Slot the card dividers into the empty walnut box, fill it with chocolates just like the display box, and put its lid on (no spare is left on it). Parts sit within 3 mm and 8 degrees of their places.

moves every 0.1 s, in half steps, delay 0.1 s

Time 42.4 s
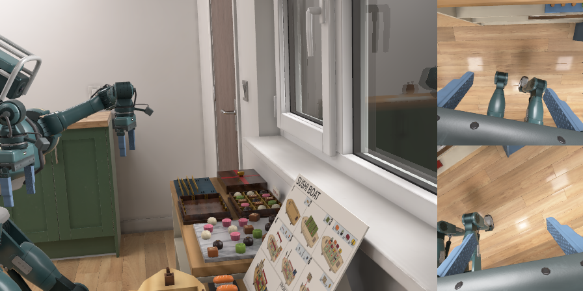C510 R371591593499600501489500401110e297546590 L414591741499600500489500401110e389549811

hold
B503498501
B510495505
B520489510
B530484515
B539479519
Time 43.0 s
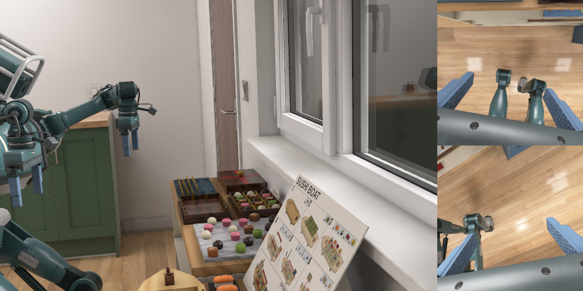C510 R379591591499600500491500400110e303546587 L419591740500600500491500400110e392549810

B546476523
B552473526
B556471528
B558470529
B558470529
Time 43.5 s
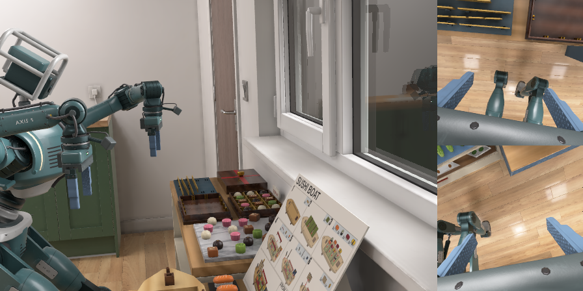C510 R416591582499600500500500400110e338546572 L442591734500600500501500400110e407549801

B557470528
B554472527
B549475524
B542478521
B535481518
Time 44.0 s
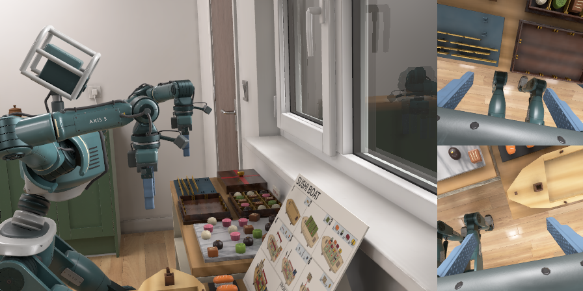C510 R461591576499600500511501401110e389546556 L470591730499600500511500401110e430549792

B526486513
B516492508
B506497503
hold
hold
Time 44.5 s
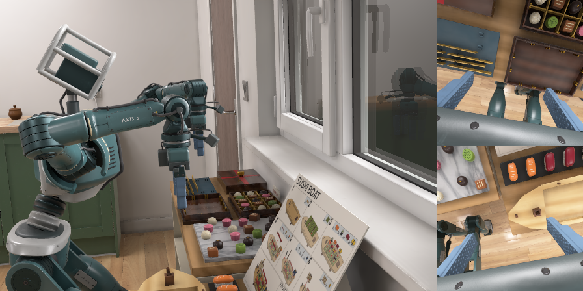C510 R472591575499600500514501401110e401546553 L477591729499600500514500401110e435549790

hold
hold
hold
hold
L500504511500508500460
L497510523500518500460
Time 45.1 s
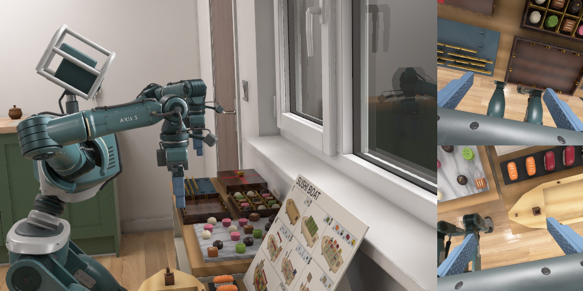C510 R471591575499600500514501401110e400546553 L477591730500600500512500401107e435549791

L496518542500532500460
L495524559500544500460
L493530573502554501460
L494532578502560501460
L493534579502562501460
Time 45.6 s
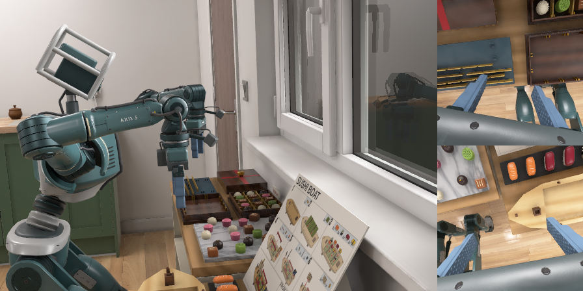C510 R471591575499600500514501401110e400546553 L475598746499600500470500405062e427557801

L493534579500560500460
L493532579500560500460e449522533
L494532578502562501500
L494532578502562501500
L493534579502562501500
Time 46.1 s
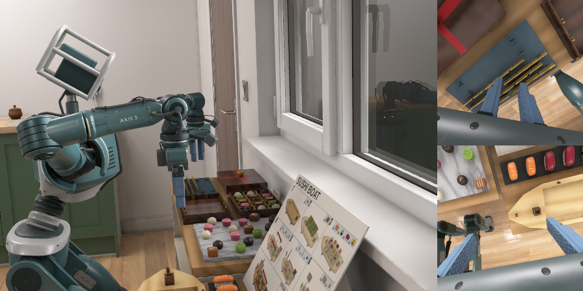C510 R471591575499600500514501401110e400546553 L474606765500600500427500432021e416563809

L493534579502562501500
L492534577502560501500
L495542565500552500500
L495550548500540500500
L497548529503524499500
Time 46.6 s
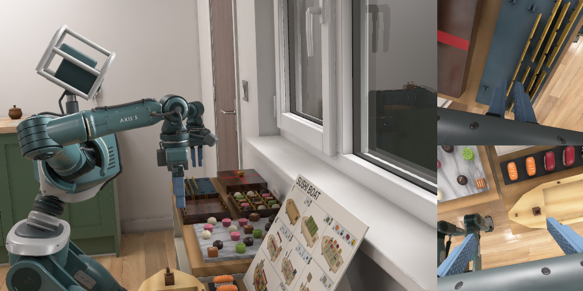C510 R471591575499600500514501401110e400546553 L473617785500600500403500478013e405569814

L499538513
L499522502
hold
hold
hold
hold
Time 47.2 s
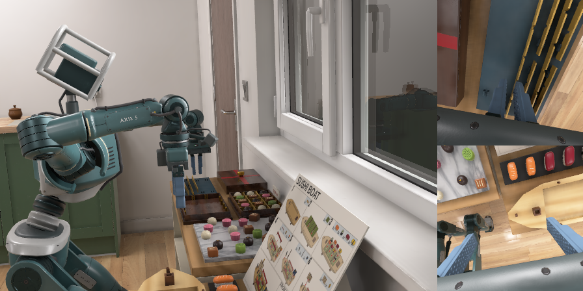C510 R471591575499600500514500401110e400546553 L472624787500600501401501484013e402571815

R499504502502500501500
R499508502504502500500
R500514504506504500500e499522491
R501518509509506499500e503534488
R501524513511506500500e503538488
R502528520513506501500e506540490
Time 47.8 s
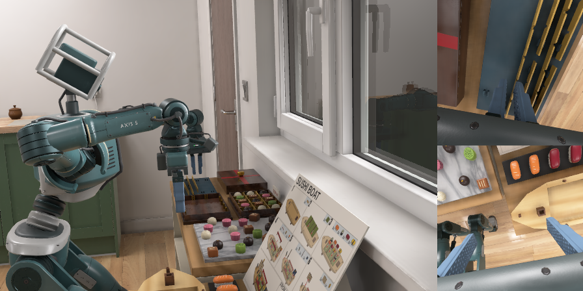C510 R471594576499600505511505401110e401551552 L472623787501600501401501484013e402571815

R506532528514506502500e511544489
R509534536516504502500e519550491
R512532544518502503500e527558492
R515530554516500502500e536558496
R519526564514498502500e544550499
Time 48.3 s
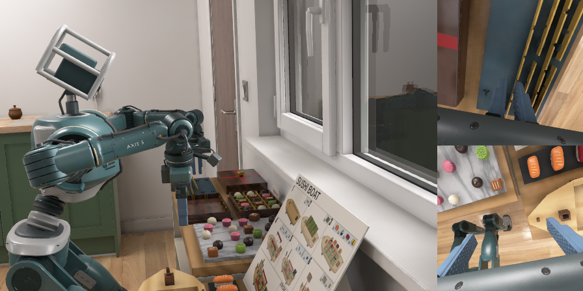C510 R474603586498598521506521402110e407567549 L472623787501600501401501484013e402571815

R519522573514496504500
R521516580511492505500
R520508582506490502500
R519502586502490501500e571526521
R515496584500488500500
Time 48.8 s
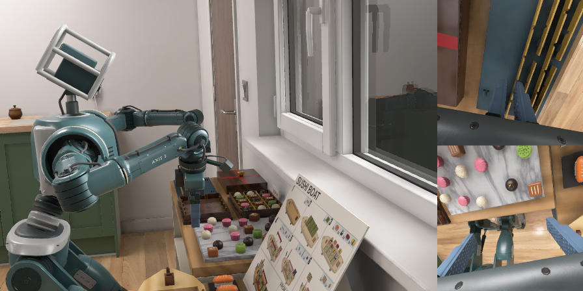C510 R478608604494595529511530405110e420577552 L472623787500600502401501484013e402571815

R512490581496486500500
R509490573492488499500e567488532
R507484568489490495500
R503480560485490494500
R502484553484490496500
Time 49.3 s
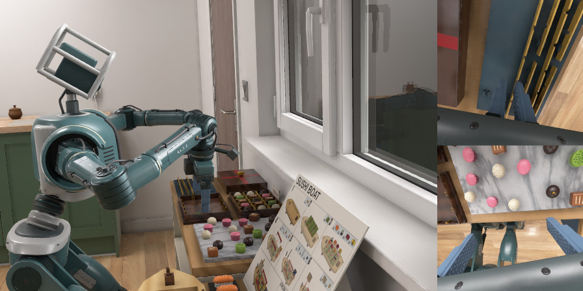C510 R482605625492597523521524405110e439577560 L472623787501600502401501484013e402571815

R502484542483492493500
R500484532484494491500e513398516 Le501500498
R500486526486496492500e501384509
R500484520486500492500e503410514
R500488515487500495500e511454520
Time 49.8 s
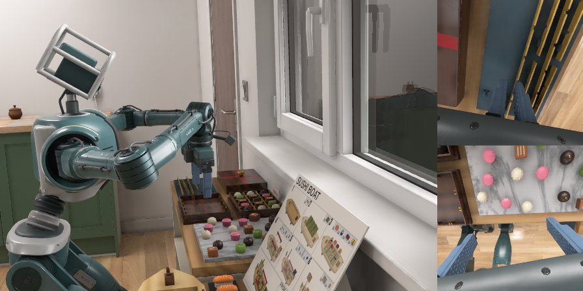C510 R482601636496600508529508405110e449565568 L472624787500600502401501484013e402571815

R500494511491498496500e509474515
R500494504
R499496502499500497500 L500500500
R500500500498500499500
R500500500
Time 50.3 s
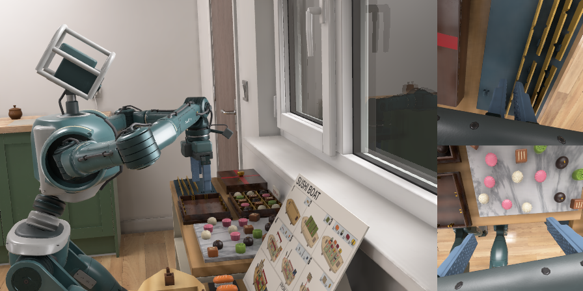C510 R482599638500600500530500405110e451558571 L472623787501600501401501484013e402571814

hold
hold
L495506491497500501500
L490514483497502501500
L488518482
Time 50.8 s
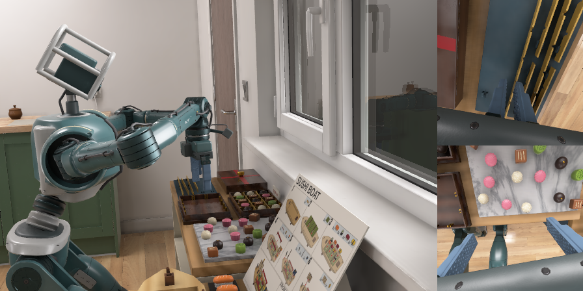C510 R482599638500600500530500405110e451558571 L472624786500600500401500485013e402571815

L489520485
L493520491498502499500
L497520497
L500518500
L501516498
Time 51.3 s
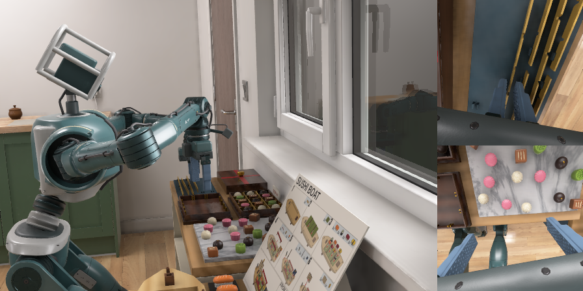C510 R482599638500600500530500405110e451558571 L470630783500600500401500486013e401573815

hold
L500502500500500500495
hold
L502500501500500500495
L502500501500500500497
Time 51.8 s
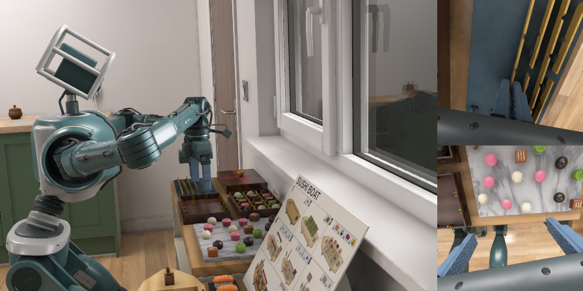C510 R482599638500600500530500405110e451558571 L470631783500600500401500486005e401573815

L500500500
hold
L500498500
L500486500500500500497
L501468498
L501444492e508482497
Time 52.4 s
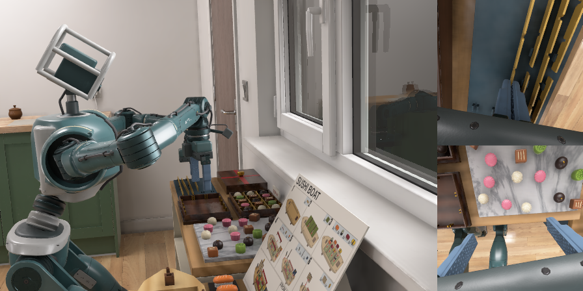C510 R482599638500600500530500405110e451558571 L470628783500600500401500486001e401572815

L506430476502498501500e518474494
L513442436e546472484
L521464398
L525484378
L527494373
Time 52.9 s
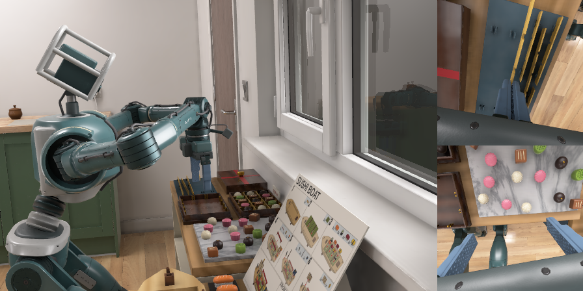C510 R482599638500600500530500405110e451558572 L474615764500600501401500485001e415566810

L527500373
L526500374
L524500374500500500500e588486428
L524500374e583482420
L524498374e579486409
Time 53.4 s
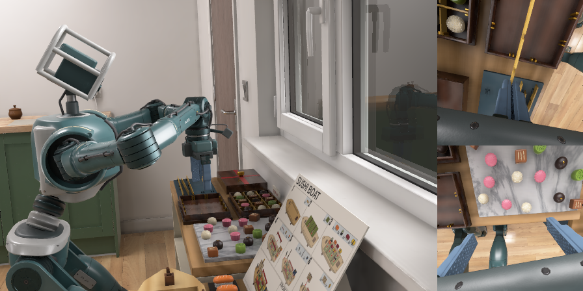C510 R482599638500600500530500405110e451558572 L480615733499600502401500485001e435564796

L524502374e570492405
L523514388
L519528406
L511536446500500500500
L504534480
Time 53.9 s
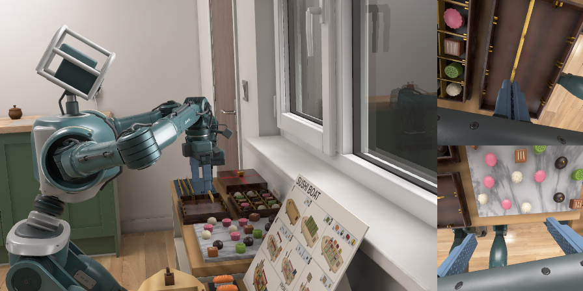C510 R482599638500600500530500405110e451558572 L485619703499600502401499485001e452563771

L501522498
hold
L500500500
hold
L500500500
L500504500
L503508499
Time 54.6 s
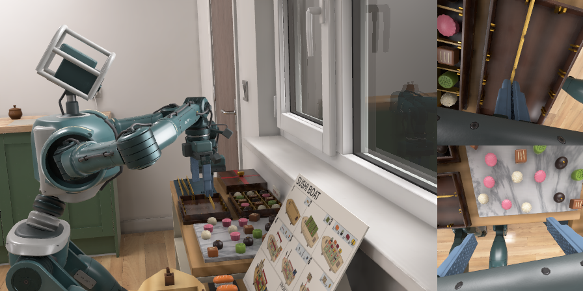C510 R482599638500600500530500405110e451558571 L485623702499600502401500485001e454566769

L503512499
L500512500
L501510498
L501508498
L501510498
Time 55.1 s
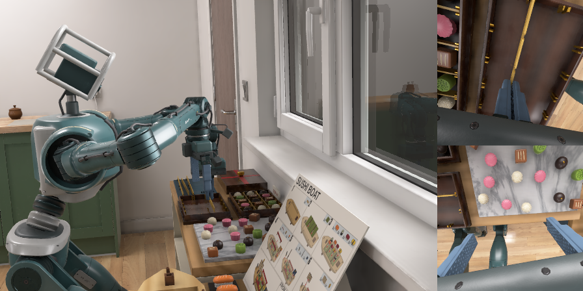C510 R482599638500600500530500405110e451558571 L486626702499600502401499485001e454567769

L500510500498500499500
L500510500
L500510500498500499500
L500510500497500501500
L499510502497500501500
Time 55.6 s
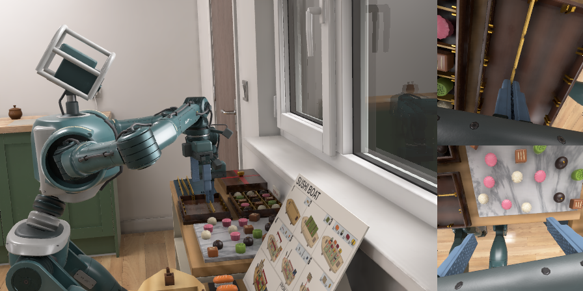C510 R482599638500600500530500405110e451558571 L486628702500600501401500485001e454569769

L500510500498500499500
L500510500
hold
hold
L500500500
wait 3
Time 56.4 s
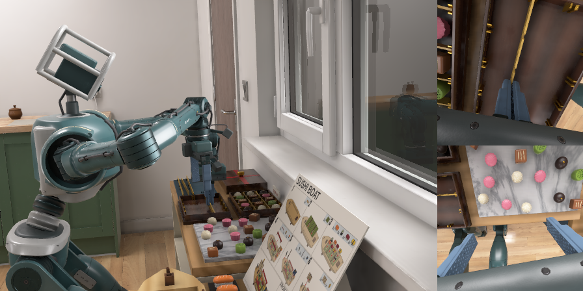C510 R482599638500600500530500405110e451558571 L486630702500600500401500485001e454570770

L500500500500500500515
hold
hold
hold
hold
L500490500
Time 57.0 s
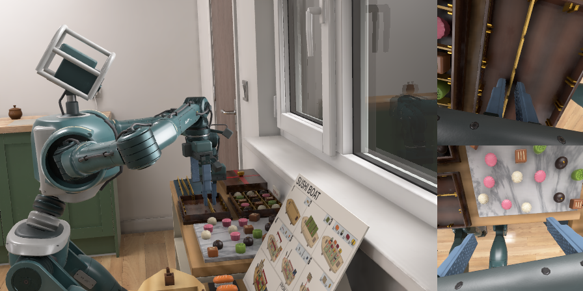C510 R482599638500600500530500405110e451558571 L486630702500600500401500485016e454570770

L499474502500500500493
L492450520
L483430545
L471442579
L462472608500498500500e440488592
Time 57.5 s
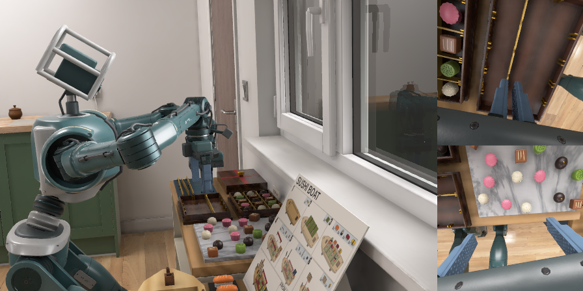C510 R482599638500600500530500405110e451558571 L482618711500600500401500485009e449565779

L457494623e423500602
L454498626e413504596
L452500625501498503500e401508591
L454500626e395512582
L454500626e388510571
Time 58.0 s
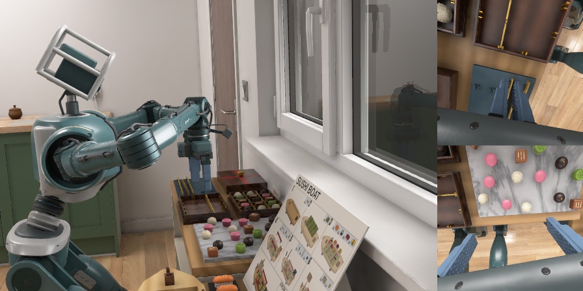C510 R482599638500600500530500405110e451558571 L471617742500600499401500483009e430565800

L454500626502498501500
L455508618
L462522608
L475534572
L489538532
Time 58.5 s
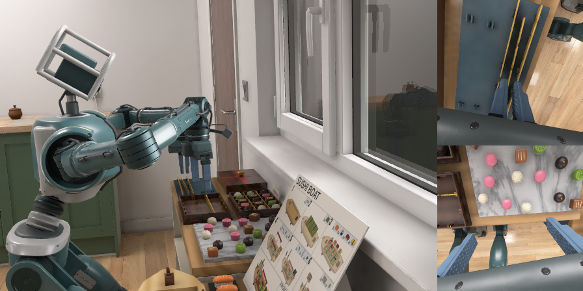C510 R482599638500600500530500405110e451558571 L460620773500600499402500482009e401570815

L497528507
hold
hold
hold
L503508499
L505518498500498500500
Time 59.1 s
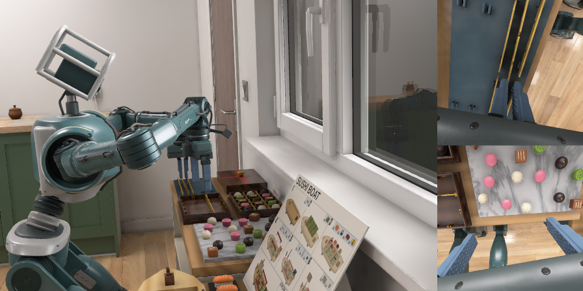C510 R482599638500600500530500405110e451558571 L460624775500600500402500482009e397572816

L504522500
L504520500
L503516499
L500516500
L500516500
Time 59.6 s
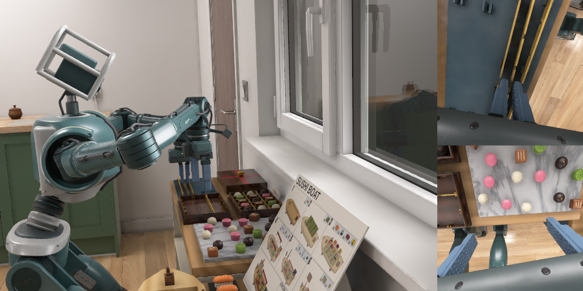C510 R482599638500600500530500405110e451558572 L461630774500600500402500482009e398573816

L500512500
L500506500
L500502500500500500497
hold
hold
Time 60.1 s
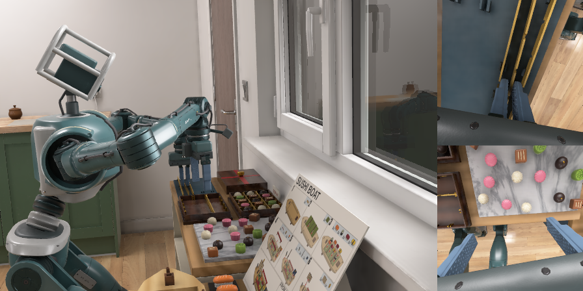C510 R482599638500600500530500405110e451558572 L461632774500600500402500482007e398574816

L500500500500500500497
hold
hold
L500498500
L500488500
L500472500
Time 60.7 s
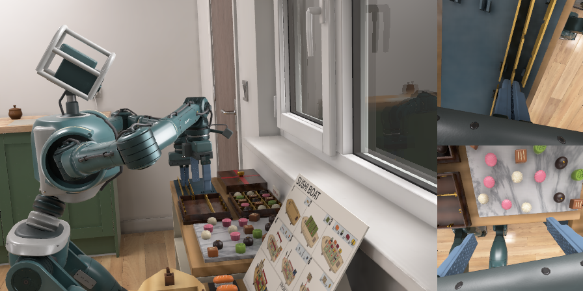C510 R482599638500600500530500405110e451558572 L461632774500600500402500482001e398574816

L502450494
L505436483
L511442448502502501500e544472488
L517458412
L523476388
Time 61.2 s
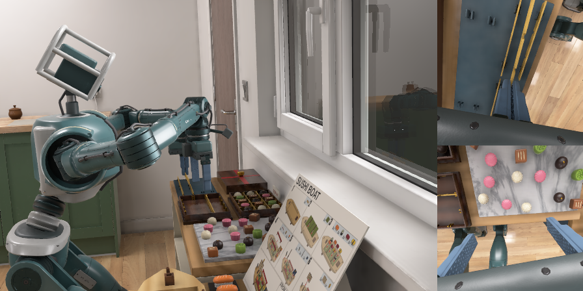C510 R482599638500600500530500405110e451558572 L462619769500600500402500482001e402570814

L523492382
L524498380500502500500
L524498380
L524498380e593482428
L523498382500502500500
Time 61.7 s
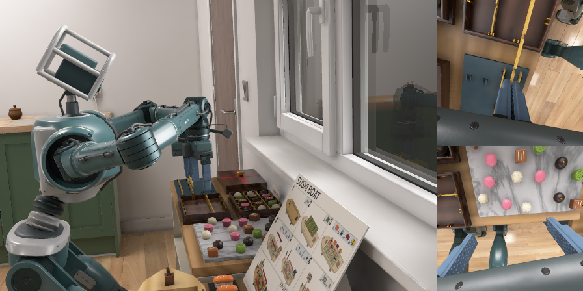C510 R482599638500600500530500405110e451558572 L468616738499600502401499483001e429565801

L523498382
L522502384
L521516398
L516530416500502500500e543508429
L509536452e523512460
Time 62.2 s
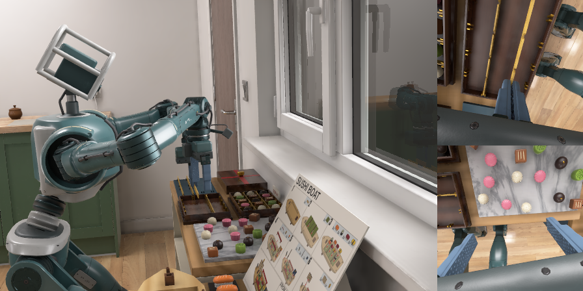C510 R482599638500600500530500405110e451558572 L473617707499600503401499484001e450563777

L502532484e508512486
L501520498
hold
hold
hold
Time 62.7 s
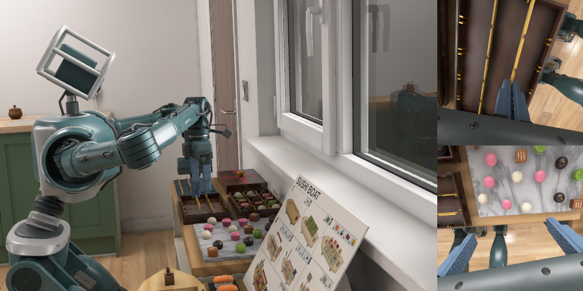C510 R482599638500600500530500405110e451558572 L475623701499600503401499485001e453566771

L499502502
L499506502
L500510500
L500512500
L500512500
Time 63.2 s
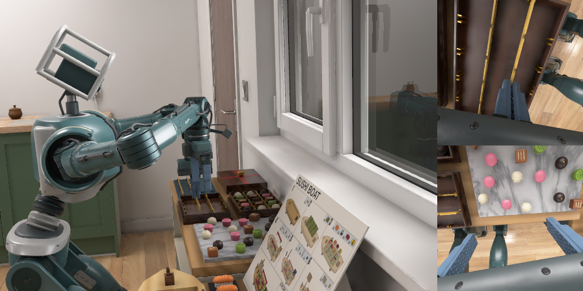C510 R482599638500600500530500405110e451558571 L475625701499600503401499485001e453567771

L501510498
L501508498
L499508497498500499500
L500510500
L500510500498500499500
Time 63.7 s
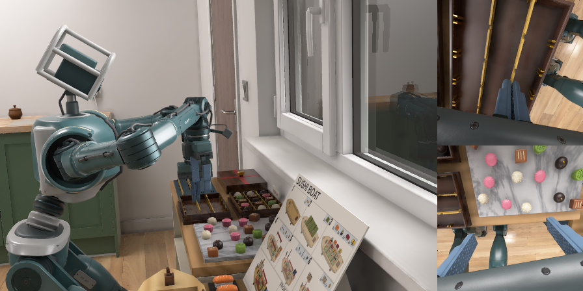C510 R482599638500600500530500405110e451558571 L475627701499600502401499485001e453568771

L500510500498500499500
L500510500496500498500
L500510500
L499510502
L500510500
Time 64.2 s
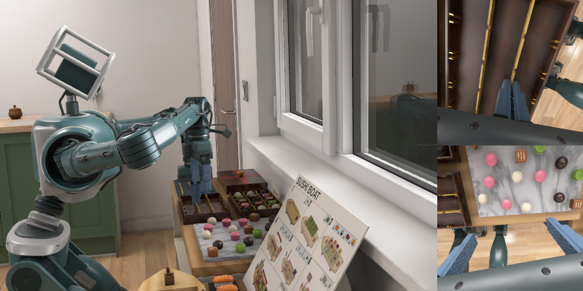C510 R482599638500600500530500405110e451558571 L475630701500600500401500485001e453570772

L500506500
hold
hold
L500502500499500502515
hold
hold
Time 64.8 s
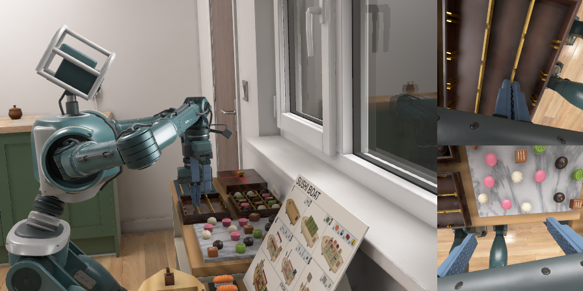C510 R482599638500600500530500405110e451558571 L475631701499600500401500485005e453570772

hold
L500494500
L500478500
L499458508500500500506
L498436532
